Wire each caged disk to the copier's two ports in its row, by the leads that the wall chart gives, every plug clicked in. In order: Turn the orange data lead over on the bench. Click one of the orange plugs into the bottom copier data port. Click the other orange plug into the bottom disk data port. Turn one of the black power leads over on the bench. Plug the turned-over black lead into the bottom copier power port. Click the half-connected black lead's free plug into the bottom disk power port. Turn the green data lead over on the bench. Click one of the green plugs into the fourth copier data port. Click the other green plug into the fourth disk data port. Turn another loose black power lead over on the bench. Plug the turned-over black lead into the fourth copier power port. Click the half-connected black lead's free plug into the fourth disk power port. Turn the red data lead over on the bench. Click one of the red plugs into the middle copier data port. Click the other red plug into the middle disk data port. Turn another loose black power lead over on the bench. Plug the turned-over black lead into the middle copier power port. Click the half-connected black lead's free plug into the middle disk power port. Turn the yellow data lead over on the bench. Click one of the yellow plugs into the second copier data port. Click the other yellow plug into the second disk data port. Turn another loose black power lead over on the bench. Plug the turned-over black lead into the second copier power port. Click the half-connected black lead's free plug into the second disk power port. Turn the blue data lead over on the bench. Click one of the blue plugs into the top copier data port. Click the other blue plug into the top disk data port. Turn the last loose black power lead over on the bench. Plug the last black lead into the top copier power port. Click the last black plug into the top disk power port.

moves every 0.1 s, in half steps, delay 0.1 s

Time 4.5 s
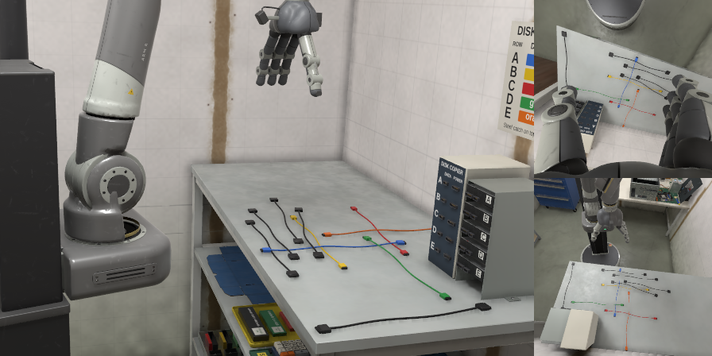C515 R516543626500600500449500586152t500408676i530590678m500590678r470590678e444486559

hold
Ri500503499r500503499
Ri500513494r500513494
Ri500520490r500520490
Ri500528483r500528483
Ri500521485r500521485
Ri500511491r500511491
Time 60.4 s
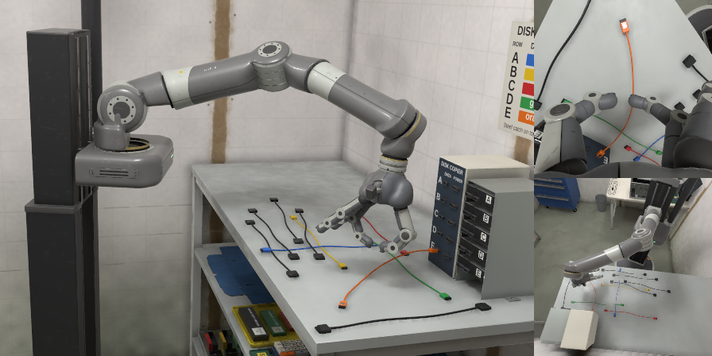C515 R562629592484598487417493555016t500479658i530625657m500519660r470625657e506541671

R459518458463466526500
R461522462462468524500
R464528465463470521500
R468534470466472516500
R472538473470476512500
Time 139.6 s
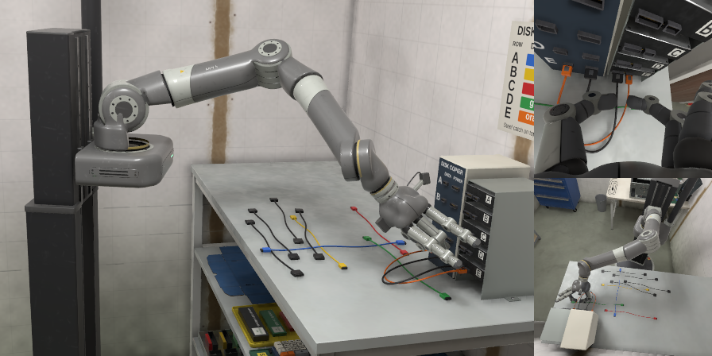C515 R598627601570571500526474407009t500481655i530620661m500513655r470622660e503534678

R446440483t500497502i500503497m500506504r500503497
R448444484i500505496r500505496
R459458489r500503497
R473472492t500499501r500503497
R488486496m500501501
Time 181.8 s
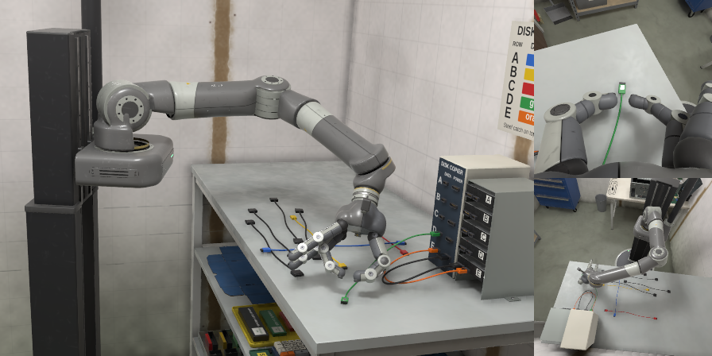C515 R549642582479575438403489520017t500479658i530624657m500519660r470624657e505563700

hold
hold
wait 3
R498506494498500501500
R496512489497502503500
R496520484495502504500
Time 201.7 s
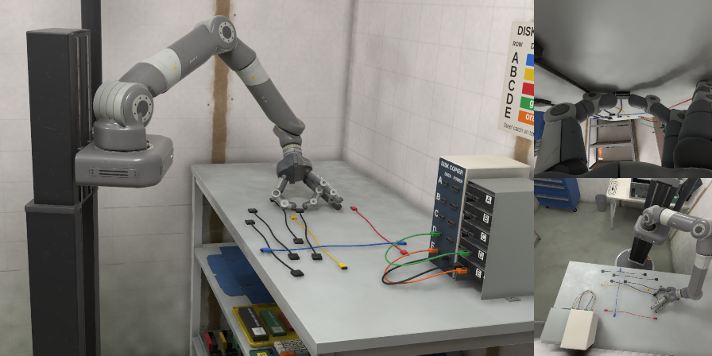C515 R531650731514576436599488507016t500479658i530618663m500518660r470614665e463526740

Ri500492506r500492505
R499500498t500504498r500492505
R499492498501502502500i500492506r500492505
R499478496503504503500i500492506r500492504
R500456494508510503500i500492505
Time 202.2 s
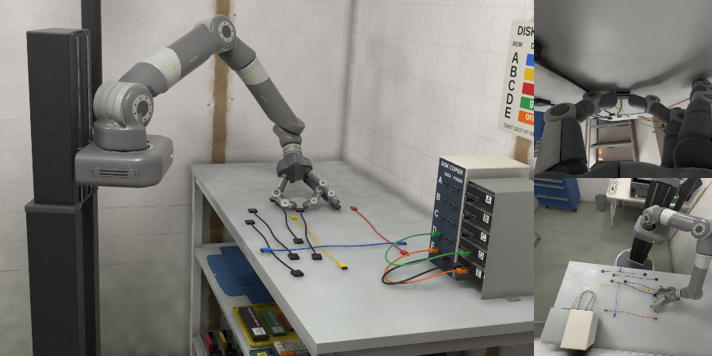C515 R531649731513577437599488506016t500479658i530612667m500518660r470602673e463524739

R501434493512516502500i500496502r500496502
R502414488518522501500r500496502
R503402481522526502500i500496502
R504398477523530499500i500493504
R502396478523532499500
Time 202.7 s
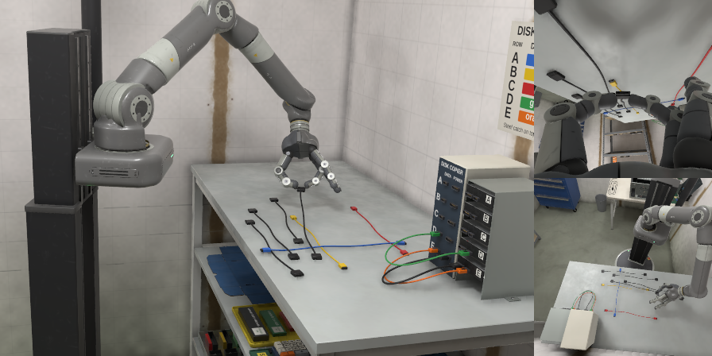C515 R532627728502586449598489486016t500479658i530605672m500518660r470595676e462505724

R502396478523530497500
R502398473523530497500
R504404462524532495500
R505410448523532493500
R504416436522530491500
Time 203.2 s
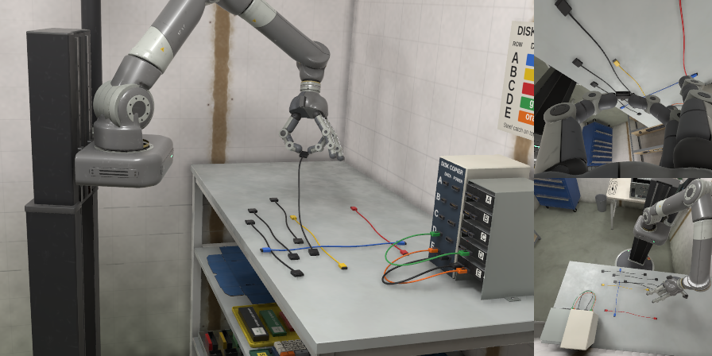C515 R532600721495595471589491455016t500479658i530600675m500518660r470595677e454488704

R504422429522530491500
R504424425522530489500
R504426425519530488500
R503426423518530486500
R503428423517530484500
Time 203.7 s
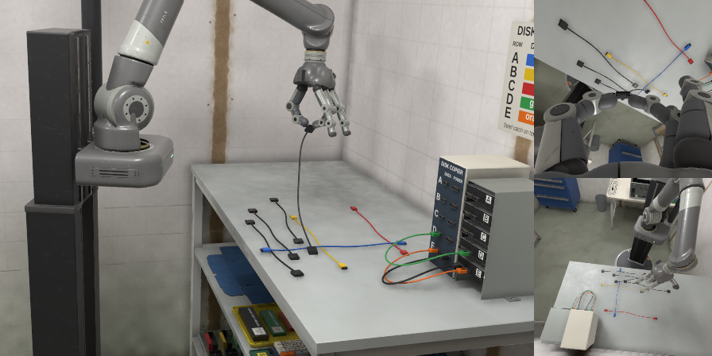C515 R533578701500600492572494430016t500479658i530600675m500518660r470595677e441476684

R503436417517530484500
R503444412517530482500
R503450410514530481500
R503454410514530481500
R503462412511530480500
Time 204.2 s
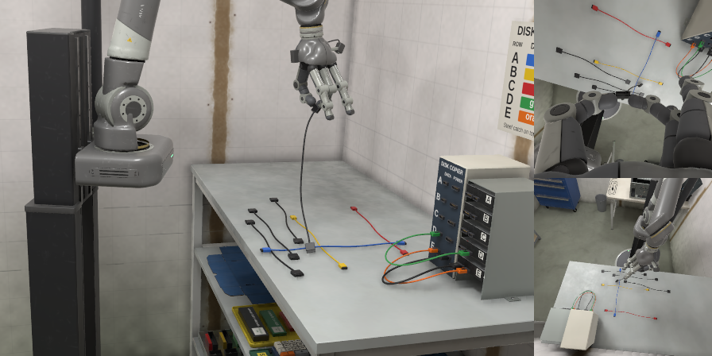C515 R535562678517598506548497412016t500479658i530600675m500518660r470595677e425472670

R503468417511530478500
R501464433510530477500
R500456446508528477500
R498448464505524481500
R500442474504522483500
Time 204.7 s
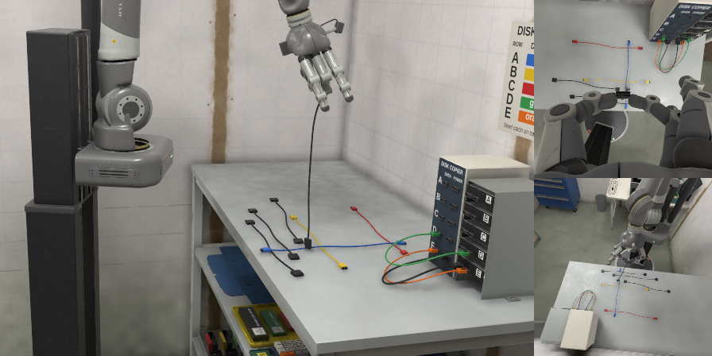C515 R536552660537592508523499403016t500479658i530600675m500518660r470595677e413471662

R501442480502516488500
R501444480501508493500
R502456484e492502490
R503472490
R500486496
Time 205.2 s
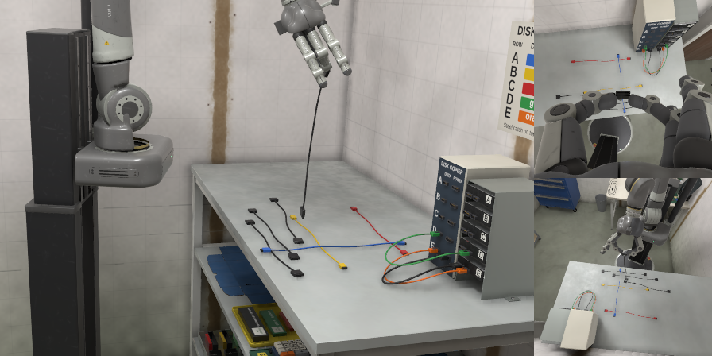C515 R536537653547588505511500401016t500479658i530600675m500518660r470595677e405472658

hold
hold
hold
hold
hold
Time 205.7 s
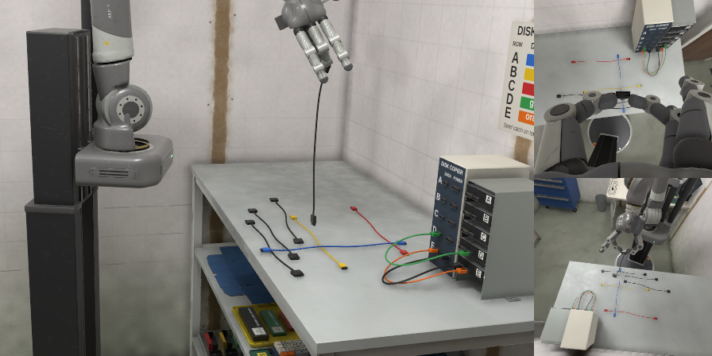C515 R536536653547588505511500401016t500479658i530600675m500518660r470595677e405472658

hold
hold
hold
hold
hold
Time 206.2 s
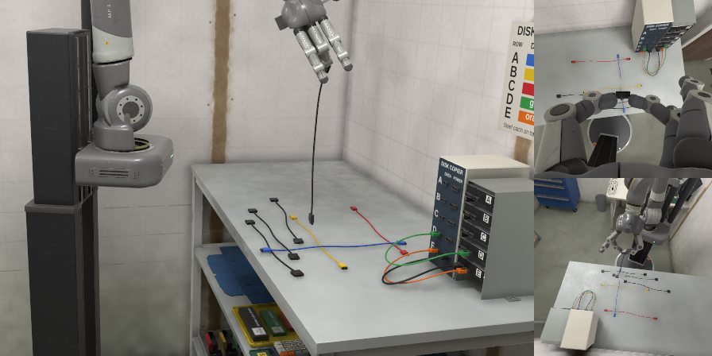C515 R536536653547588505511500401016t500479658i530600675m500518660r470595677e405472658

hold
hold
hold
hold
hold
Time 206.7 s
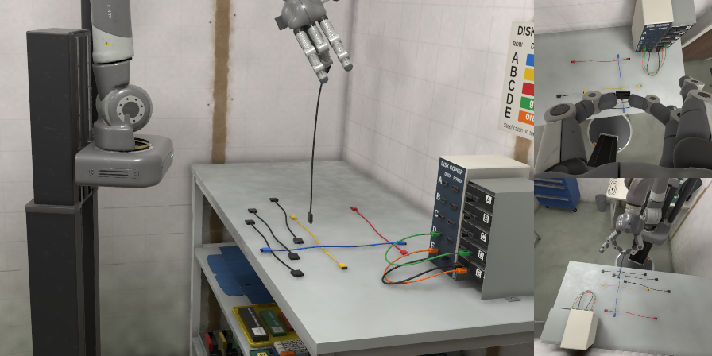C515 R536536653547588505511500401016t500479658i530600675m500518660r470595677e405472658

hold
hold
hold
hold
hold
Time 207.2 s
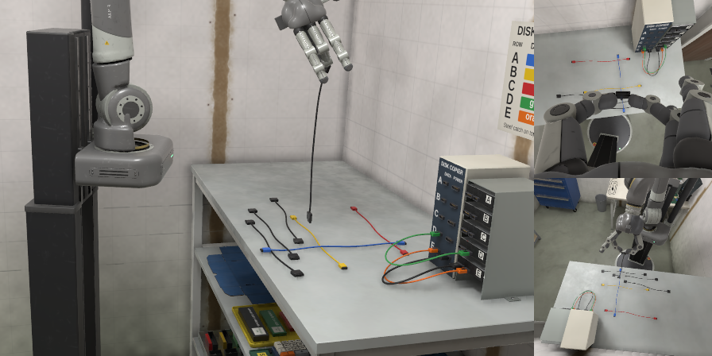C515 R536536653547588505511500401016t500479658i530600675m500518660r470595677e405472658

hold
hold
hold
hold
hold
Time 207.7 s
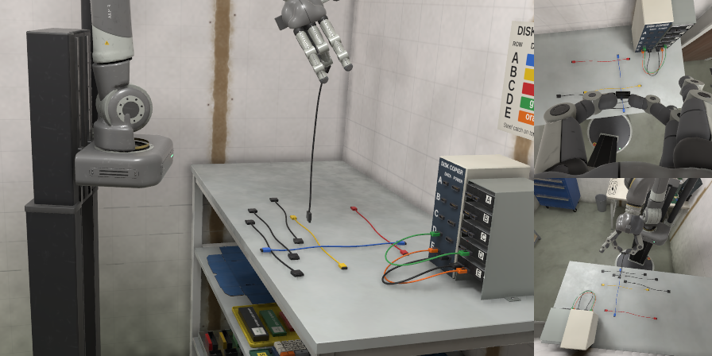C515 R536536653547588505511500401016t500479658i530600675m500518660r470595677e405472658

hold
hold
hold
hold
R502500495500506500500
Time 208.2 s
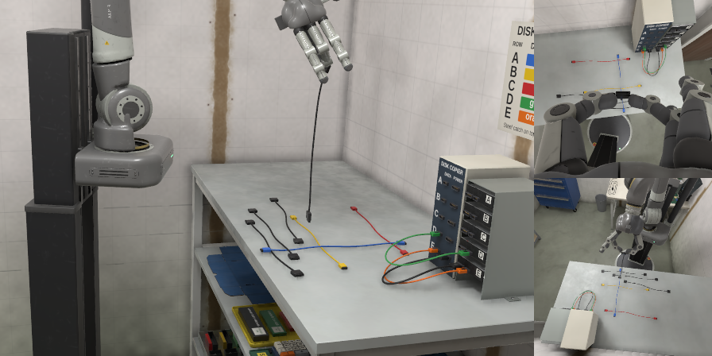C515 R536536653547588505511500401016t500479658i530600675m500518660r470595677e405472658

R503500490500514500500
R505504481500524500500
R508506471500534500500
R510508459500540500500
R510508451500540500500
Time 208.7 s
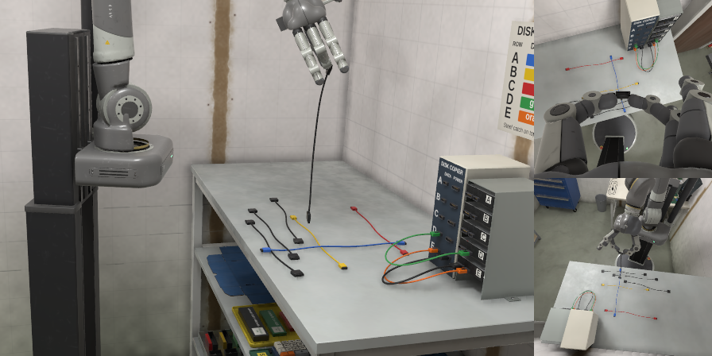C515 R537536648547588497493500400016t500479658i530600675m500518660r470595677e407471660

R514512438498540501500
R516514429497540499500
R518516417499542498500
R521518407500542500500
R522520400498540501500
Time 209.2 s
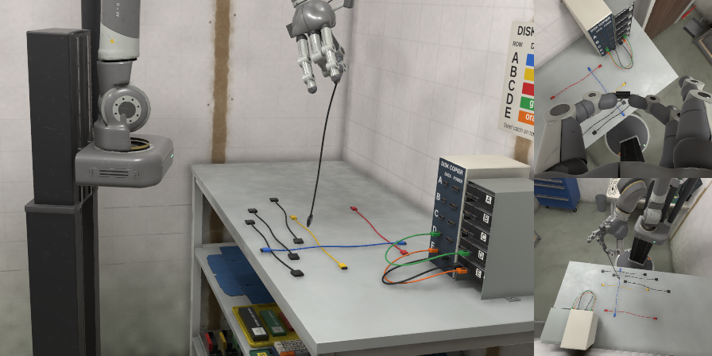C515 R542540627541588478452501413016t500479658i530600675m500518660r470595677e419471665

R523520398498540501500
R522518400499540498500
R521518403499540498500
R520518410497542499500
R520516421497542499500
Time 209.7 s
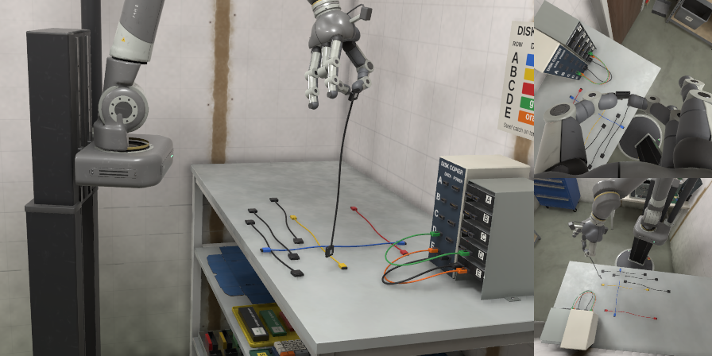C515 R548546599529589464422500438016t500479658i530600675m500518660r470595677e441475666

R518512432497540499500
R514510445498540501500e574532507
R510508455498540501500
R511508468497536499500
R505504481497522499500
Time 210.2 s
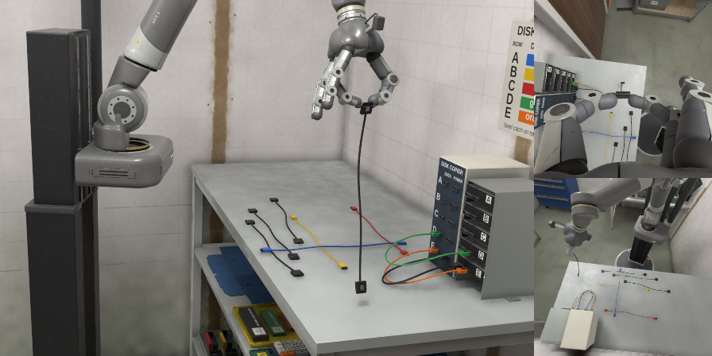C515 R551549584514589456405500469016t500479658i530599675m500518660r470595677e458482667

hold
R497498499
hold
hold
R495510509500506500500
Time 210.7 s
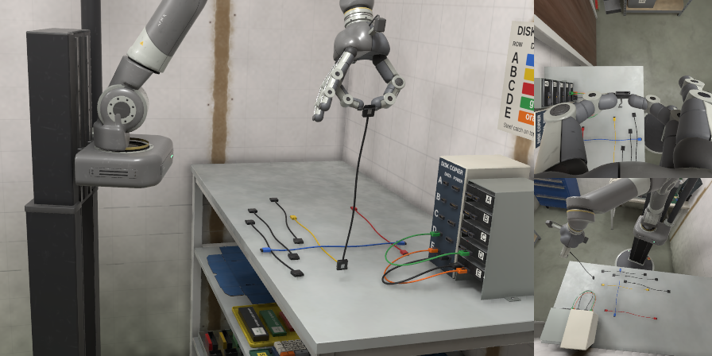C515 R552549581510588454402500478016t500479658i530599675m500518660r470595677e462484667

R487522522500512500500t500503499m500495498r500503499
R481532544500510500500i500502499r500505497
R473534562i500503498m500496498r500507496
R469532577494504500500t500502499i500505497r500508496
R469534588489508500500i500506496r500508496
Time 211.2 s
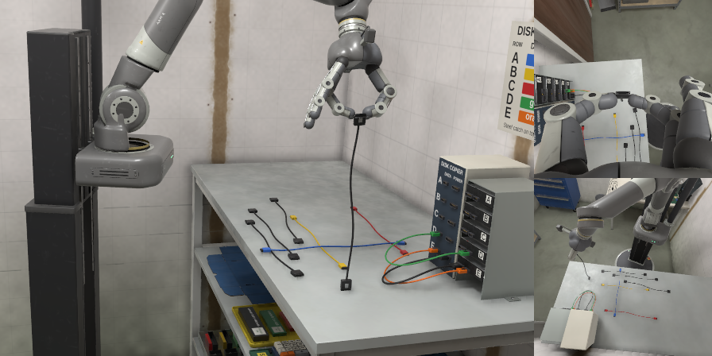C515 R546557592508588453401500485016t500479658i530601674m500518660r470600674e455481674

R475538594486510502500i500506496r500507496
R478540595483512500500i500505497m500497499r500505497
R484544593481512501500i500504497r500504497
R487552591482512503500i500504498r500503498
R494562587482514503500i500503498
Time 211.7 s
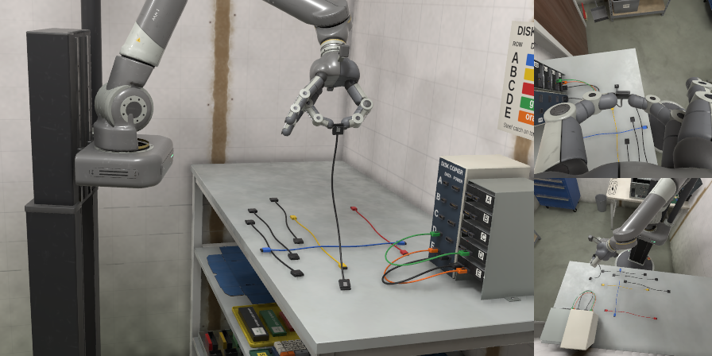C515 R540566615504580441400500494016t500479658i530609669m500518660r470609669e449479684

R495568579482514503500r500502499e536540585
R500568569484510502500i500501499e540560609
R501562560486508503500r500501499e536576621
R504560557486508503500e532586617
R505566554486510502500e532596606
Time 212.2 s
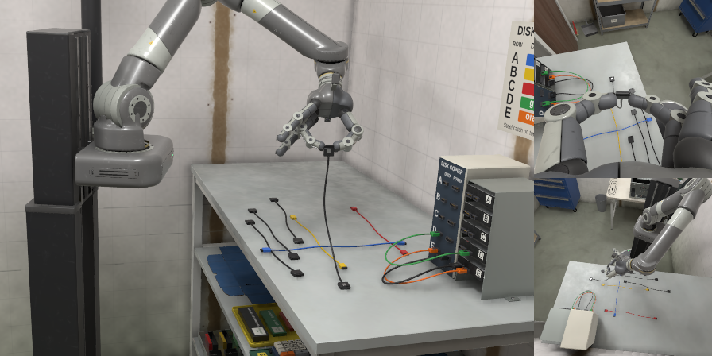C515 R539585637494569428400497506016t500479658i530612667m500518661r470612667e459498717

R507572555486510502500e532604595
R510576556486510503500e530614585
R512578556484510504500e529620572
R513586553483510505500e530624557
R515590554483510505500e531630544
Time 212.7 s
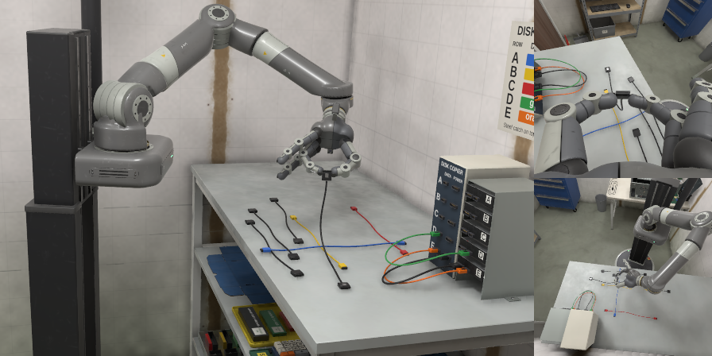C515 R541603651486558420401497515016t500479658i530612667m500518661r470612667e466523736

R515592552484512504500e531628528
R516592550484512504500e533624513
R516584545485510506500e529624503
R516574541487510505500e522622495
R513566538491508504500e517610489
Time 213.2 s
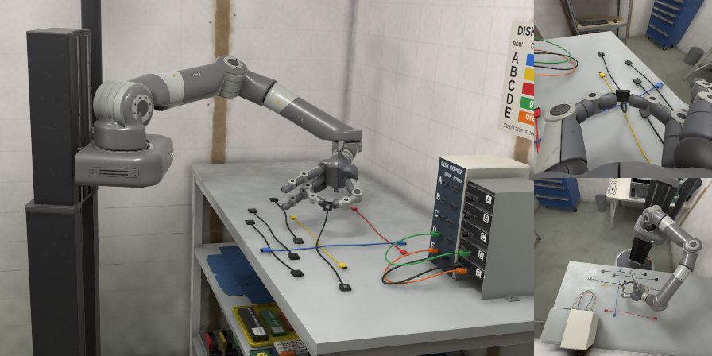C515 R546630667473542413404495528016t500479658i530612667m500518661r470612666e475566742

R513558532493504503500e511592485
R512542525496502501500e507568486
R509528518r500501500e504542490
R504514509t500501499m500499499e500520496
Rt500499500m500501500r500499500
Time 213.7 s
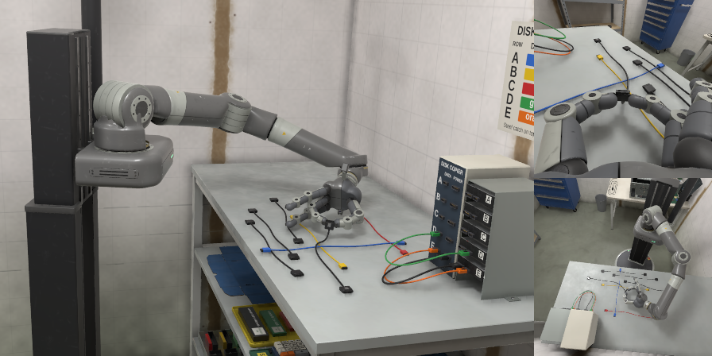C515 R548643674469537412405495531016t500479658i530612667m500518661r470613666e477583739

Rt500498500m500502500
Rt500497500m500502500
Rt500498500m500502500
Ri500506496r500507496
R505500507i500509493r500508495e501508497
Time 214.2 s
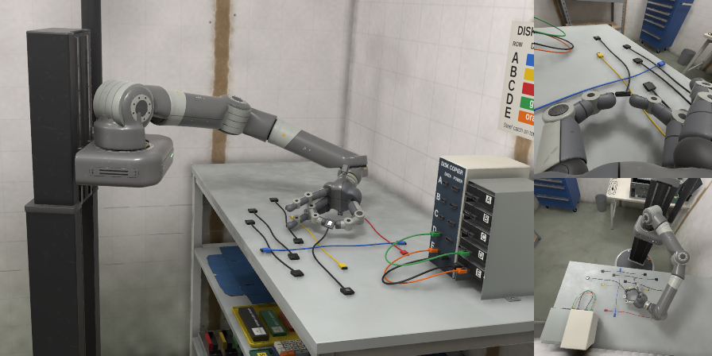C515 R548643674469537412405495531021t500476658i530612666m500520660r470612666e477583739

R508500520r500507495e500518496
R511490528i500505496r500504496e500512496
R511476532t500499500i500504497m500501500r500504496
R509464527t500498500m500503500r500504497
R507460519i500502498r500503497
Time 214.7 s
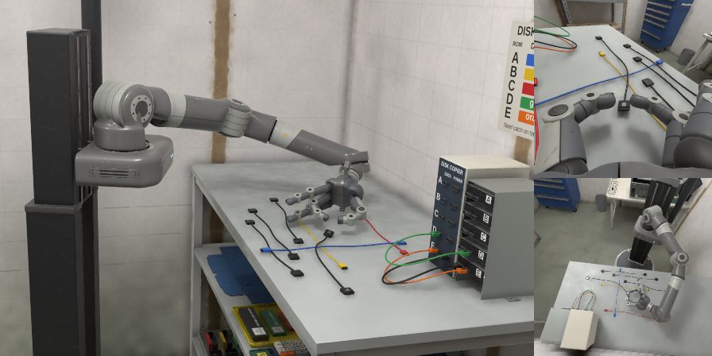C515 R551639681470537412405495531022t500476658i530623658m500521661r470622659e478583739

R504470509
Rr500501499
R500498500
hold
hold
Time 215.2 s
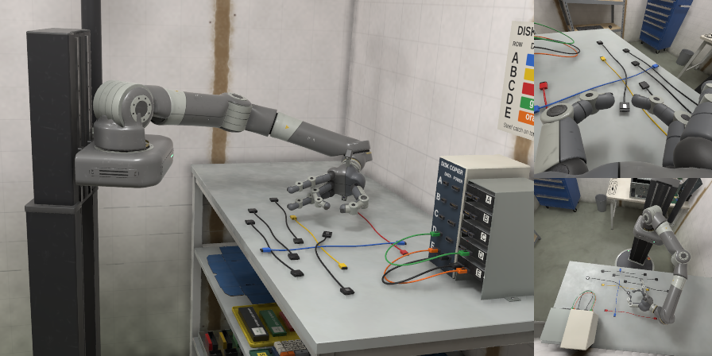C515 R551634683469537412405495531026t500475658i530624657m500524661r470625656e478581739

R499500498506500500500
R499500496516502496500
R496500495527502491500
R496502495539502489500
R496502495546504486500
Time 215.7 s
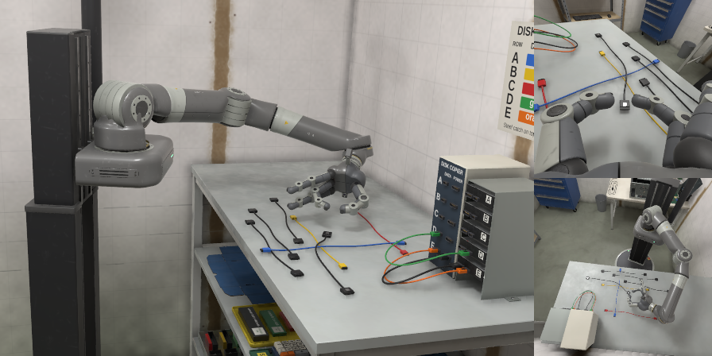C515 R551635682470551420405494531026t500474658i530624657m500524661r470625657e476572742

R494502491550504484500
R494502490552504485500
R494500491552504485500
R496502491552504483500
R494504490552504483500
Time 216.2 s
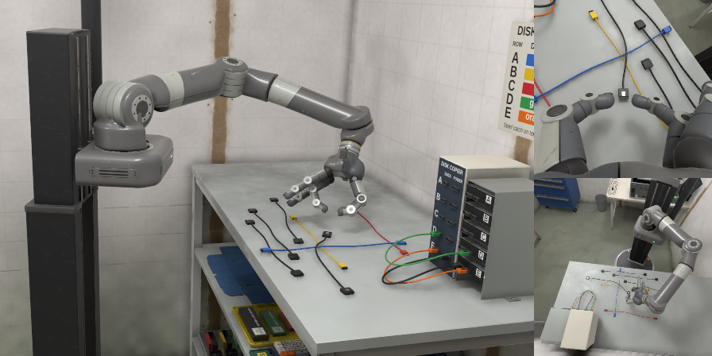C515 R550637681477586454406492532026t500474658i530624657m500524661r470625657e475548740

R493502488552504485500
R493504488552504485500
R495506487552504485500
R494506490552504485500
R494506490552504483500
